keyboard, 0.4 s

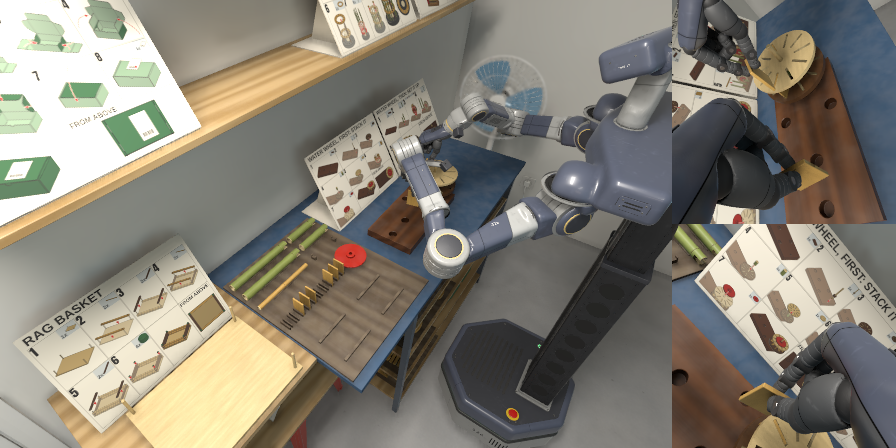R 297 746 1134, -1 100 0, -94 -1 35, 0, tips 15 39 125, 16 55 126, 7 44 68, -10 41 61, -22 40 55. L 231 751 971, 0 100 -1, -38 -1 -92, 0, tips 16 -40 125, 16 -56 126, 7 -44 69, -10 -41 61, -21 -40 55. Base. Camera 990, -2 67 74, 100 2 0

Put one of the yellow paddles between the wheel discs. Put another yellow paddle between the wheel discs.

B 0 -59 0.1
